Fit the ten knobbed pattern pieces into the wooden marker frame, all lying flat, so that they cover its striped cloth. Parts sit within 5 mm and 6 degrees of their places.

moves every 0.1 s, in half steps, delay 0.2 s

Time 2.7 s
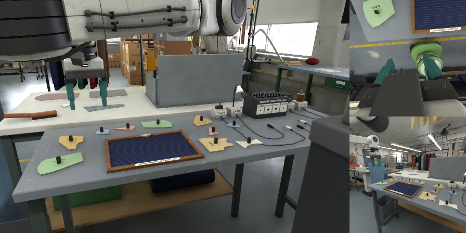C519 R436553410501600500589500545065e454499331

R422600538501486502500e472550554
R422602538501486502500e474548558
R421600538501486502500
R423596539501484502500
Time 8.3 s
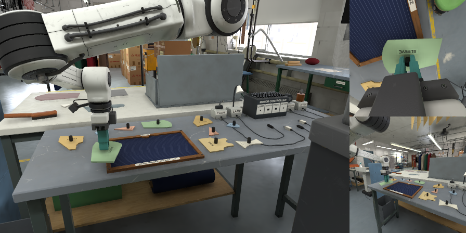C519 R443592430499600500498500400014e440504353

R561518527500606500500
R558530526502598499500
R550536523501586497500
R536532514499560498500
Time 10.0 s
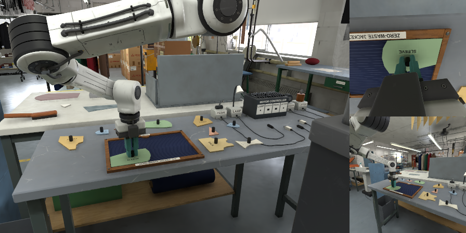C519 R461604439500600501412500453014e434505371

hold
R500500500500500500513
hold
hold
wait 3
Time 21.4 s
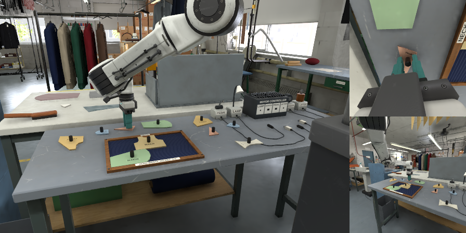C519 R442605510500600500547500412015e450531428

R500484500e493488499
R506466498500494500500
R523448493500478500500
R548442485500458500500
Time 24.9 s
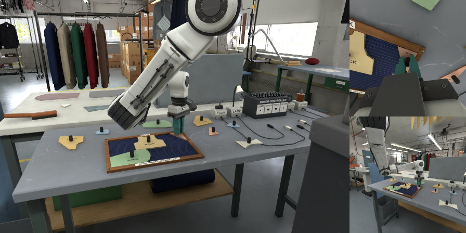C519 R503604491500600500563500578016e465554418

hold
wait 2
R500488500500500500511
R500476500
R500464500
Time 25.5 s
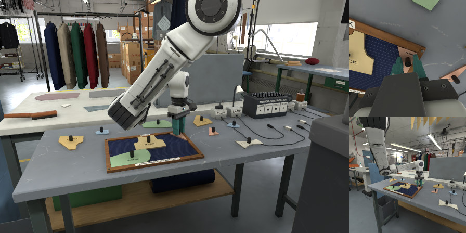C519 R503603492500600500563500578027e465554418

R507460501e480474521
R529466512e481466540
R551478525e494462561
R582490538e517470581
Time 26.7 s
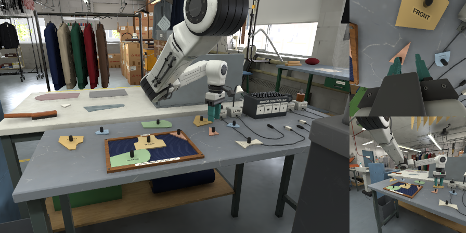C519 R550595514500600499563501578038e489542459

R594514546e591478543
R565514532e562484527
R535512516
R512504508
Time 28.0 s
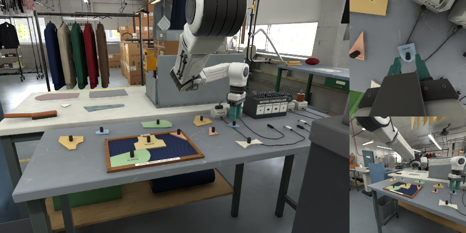C519 R571600524500600500563500578038e509537469

R500520500
R500514500
hold
hold
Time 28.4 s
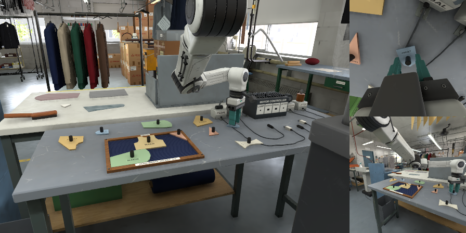C519 R571605525500600500563500578038e510539468

hold
hold
hold
hold
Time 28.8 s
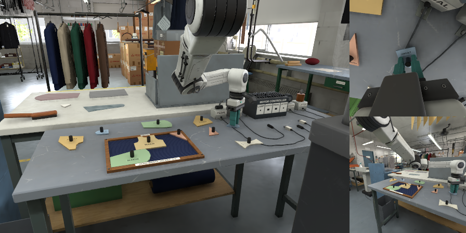C519 R571605525500600500563500578014e510539468

hold
hold
R499484498
R494466496500502500500
R474448489500506500500
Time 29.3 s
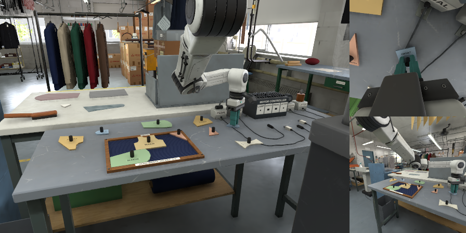C519 R571605524500600500563500578013e510539468

R450442477500510500500
R423452464500516500500e414500474
R404468454500520500500e402506460
R391486449498522501500e400512445
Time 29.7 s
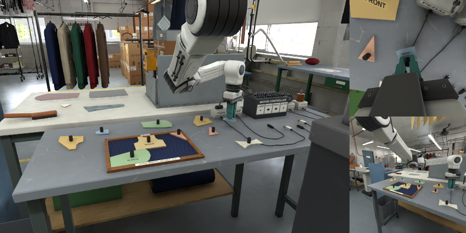C519 R561593520500600501568499573013e498538466

R389496448498522501500e404516437
R389500448498522501500e408512431
R389500448498522501500e413506427
R389500448498522501500e418500423
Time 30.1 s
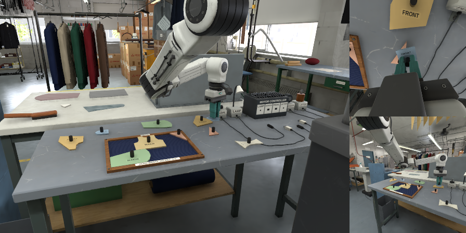C519 R538591509500600501579499561013e478541453

R389502448498522501500e421498420
R389500448498522501500e423494416
R387502448498522501500e429488414
R387510448498522501500e436486409
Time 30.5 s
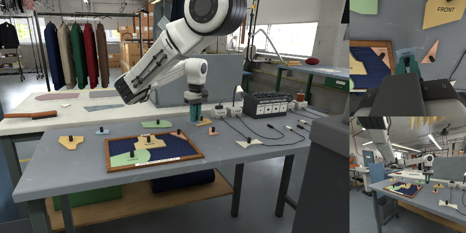C519 R515592498500600501588500548013e461541436

R391520449498522501500e446486408
R399530452500520500500e457488414
R410536458500518500500
R439534473500512500500
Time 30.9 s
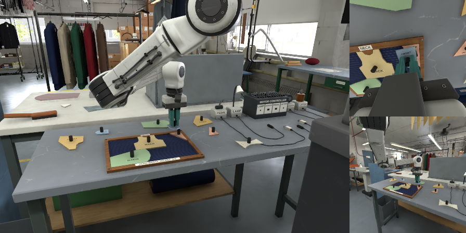C519 R492595488500600500594500534013e449538417

R466524486500506500500
R487514494
hold
hold
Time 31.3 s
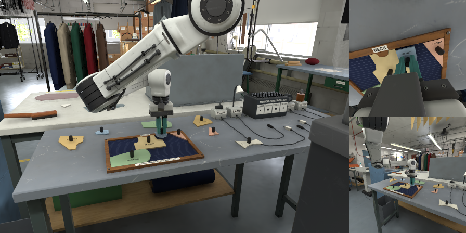C519 R484601484500600500596500528013e447538409

hold
R500502500498500501500
R500504500
R500508500
R500510500
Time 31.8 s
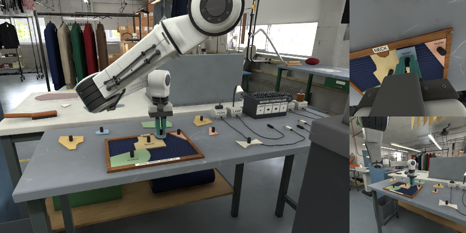C519 R483602484500600499596500528013e447538409

R500510500
R502508499
R502504499
hold
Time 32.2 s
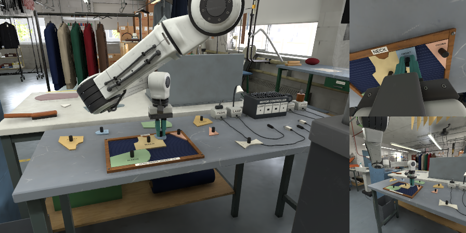C519 R483604484500600499596500528013e448539409

hold
R500500500500500500514
hold
hold
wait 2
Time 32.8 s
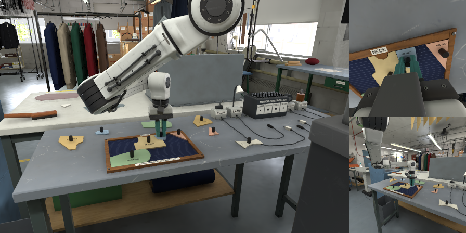C519 R483604484500600500596500528020e448539409

hold
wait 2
R500488500500500500511
R500476500
R503464501
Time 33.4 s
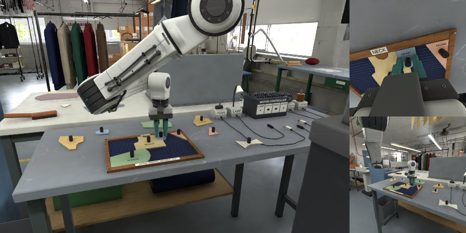C519 R483603484500600499596500528027e448539409

R504458505
R520464522
R538478541
R559490567e526494587
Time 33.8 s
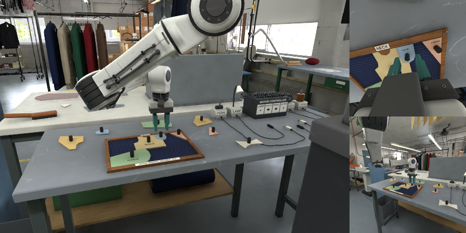C519 R485596486500600500596500528038e447537412

R573496585e540494605
R583500594e553494612
R585500595e563494608
R584500598e568488604
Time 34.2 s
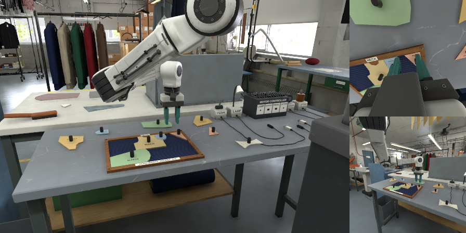C519 R497594500500600499596500528038e452536427

R584500598e575484601
R584502598e584480596
R584506596e591478588
R579512589e593478577
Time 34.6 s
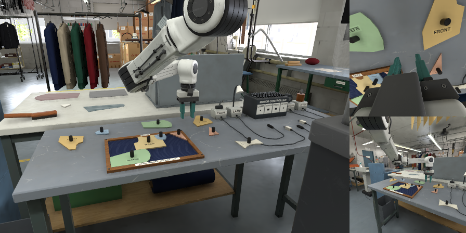C519 R517595522500600499596500528038e471532455

R568514578
R546512555
R523510530
R505506513
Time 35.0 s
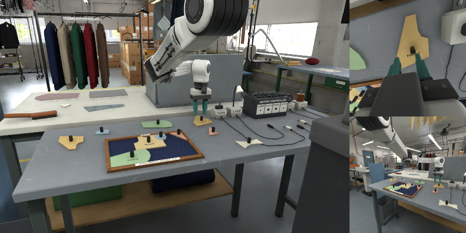C519 R530597537500600499596500528038e486529467

hold
hold
hold
hold
R500510500
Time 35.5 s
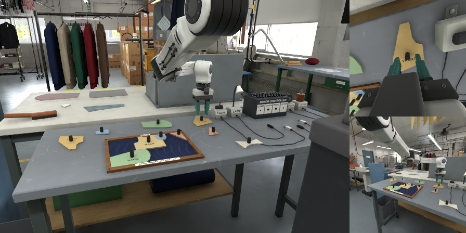C519 R532598540500600499596500528038e491528469

R500520500
R500528500
R500528500502502499462
R502520499
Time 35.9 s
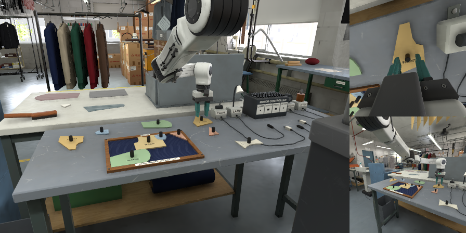C519 R532601540500600499596500528038e491529469

R500512500
hold
hold
hold
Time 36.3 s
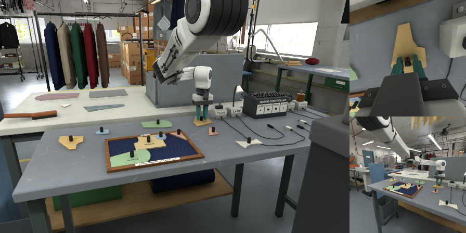C519 R532605540500600500596500527021e493531469

hold
hold
R499484498
R495466493
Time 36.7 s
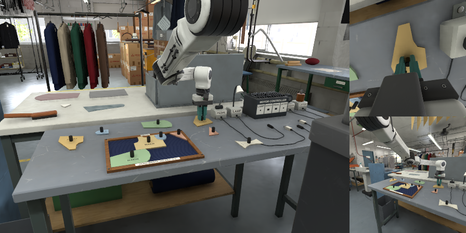C519 R532605540500600500596500527013e493531469

R478448478
R458440459e429490473
R432450437e409498450
R415468418e401510430
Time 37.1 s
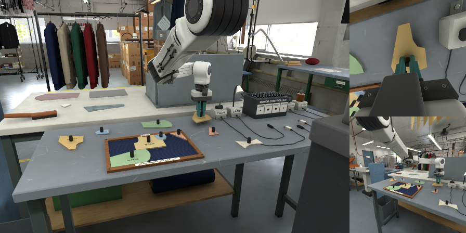C519 R529597537500600501596500527013e488530467

R407486408e405518413
R405496407e413520406
R405500407e421516400
R405502407e429514397
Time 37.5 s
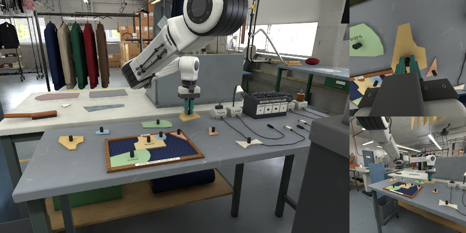C519 R512591520500600501596499527013e468531453

R405500407e435508392
R405500407e443504389
R405500407e450500386
R405500407e458496383
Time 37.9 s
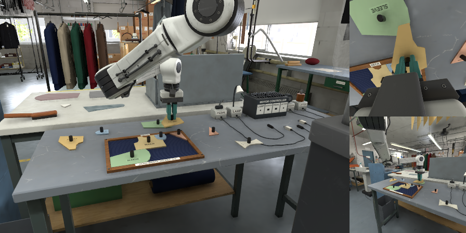C519 R489591499500600501596499527013e450534425

R405500407e466492382
R405502407e473488384
R405510409e483488386
R406518410e492488389
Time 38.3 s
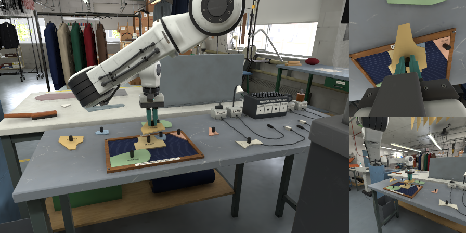C519 R469592479500600501596499527013e443533400

R413528416e501492400
R425536426e508498417
R449534449e509502447
R472526473e507502474
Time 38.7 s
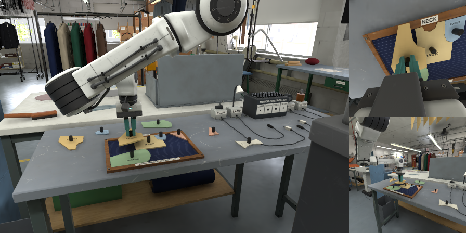C519 R451597461501600500596499527013e443532379

R490514491
R497504497
hold
hold
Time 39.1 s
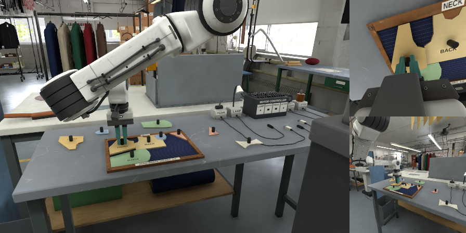C519 R447601458500600500596500527013e443532376

R500502500
R500506500
R502508499
R502510499
R500510500
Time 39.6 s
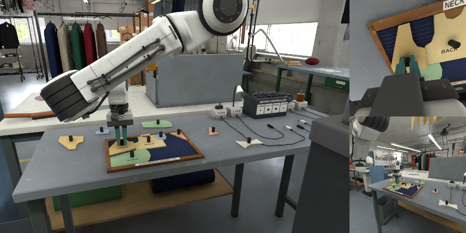C519 R448602458500600500596500527013e444532376

R500506500
R500502500
hold
hold
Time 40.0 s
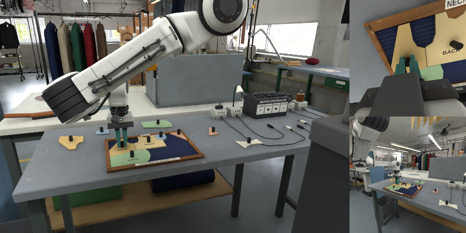C519 R448604458500600500596500527013e444533376

R500500500500500500514
hold
hold
hold
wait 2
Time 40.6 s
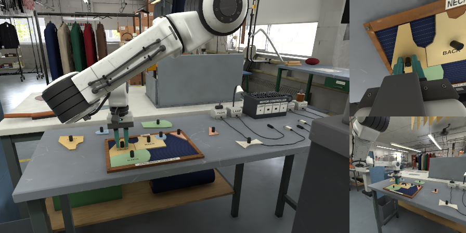C519 R448604458500600500596500527027e444533376

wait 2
R500488500500500500511
R500476500
R498464501
R494460502
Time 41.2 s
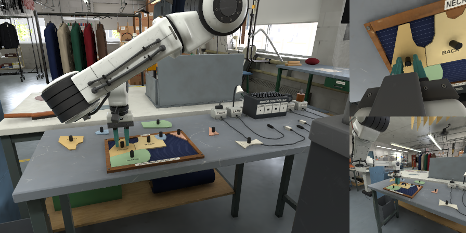C519 R447602458500600500596500527028e444532376

R473466509
R447478513
R418490520
R395496527e481474533
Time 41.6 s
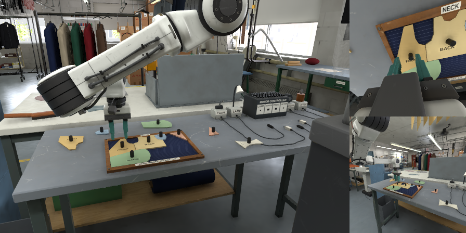C519 R442595459500600500596500527038e441529377

R383498530e481472544
R379498531e484476552
R379504531e488480561
R381508530e490482571
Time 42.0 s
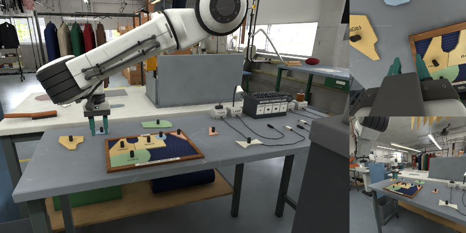C519 R422594464501600500596499527038e438525383

R388512527e496484575
R402514524
R431514517
R463510510
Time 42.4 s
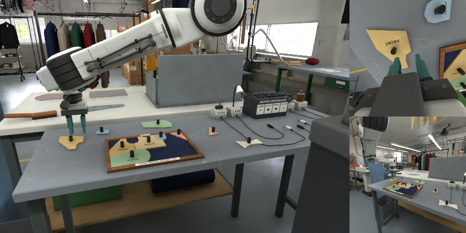C519 R397596470501600500596499527038e436521398

R486506503
R496502501
hold
hold
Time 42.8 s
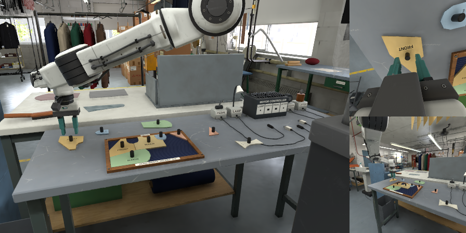C519 R390598472500600500596500527038e437520407

R501510497
R501522497
R500528500
R501526502501500502462
R500520500
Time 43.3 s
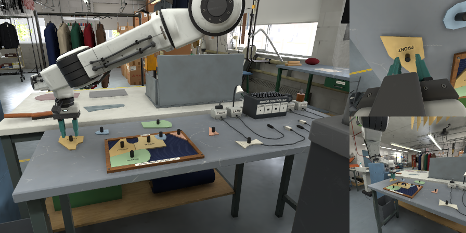C519 R390601472500600500596500527038e438521407

R500514500
hold
hold
hold
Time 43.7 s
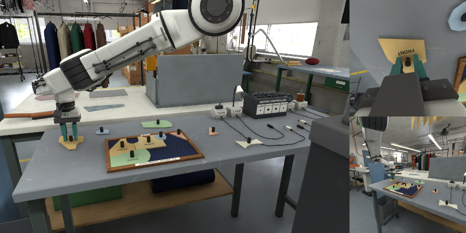C519 R390605472500600500596500527021e439523409

hold
hold
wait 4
R502482499
R508464499500506500500
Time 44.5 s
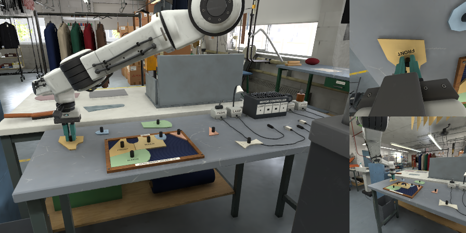C519 R390605472500600500596500527013e439523409

R530448499500526500500
R558442500500548500500e484478448
R590450503500574500500e487482445
R616468503499594498500e493490449
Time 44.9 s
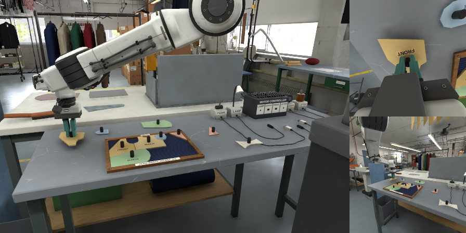C519 R392599472499600500598501520013e437521405

R630486502497604499500e497500460
R630494502499608498500e499498470
R633498503499610498500e499498487
R633500503499610498500e499494496
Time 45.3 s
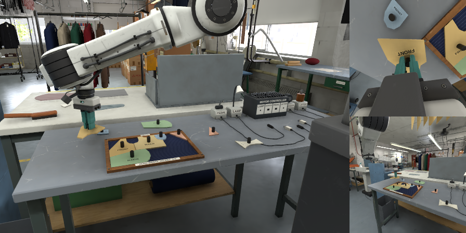C519 R414592473499600500591501459013e435518394

R633500503499608498500e497492510
R631500504499608498500e497492520
R631500506500610500500e496488534
R631500504500608500500e498488544
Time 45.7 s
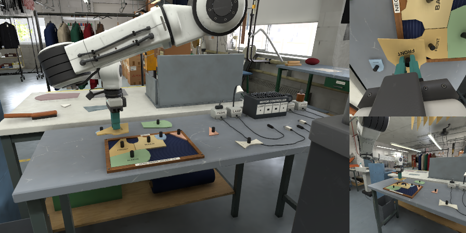C519 R445591473500600500526500403013e435517393

R630500502499608498500e501488556
R630498502499606498500e503488568
R629498504499606498500e509488581
R622500503499602498500e515490587
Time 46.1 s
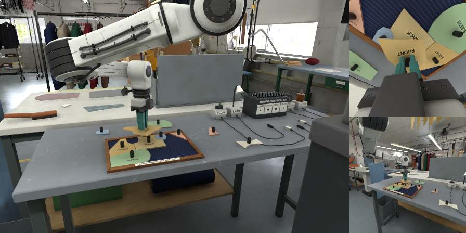C519 R472592474500600500449500414013e435514405

R598508502500582500500
R572520501500558500500
R539530501499532498500
R515536500501514497500
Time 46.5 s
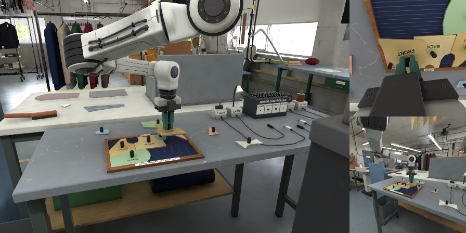C519 R495593475500600500407500463013e438513421

R502534499502502499500
R500526500
R500512500
hold
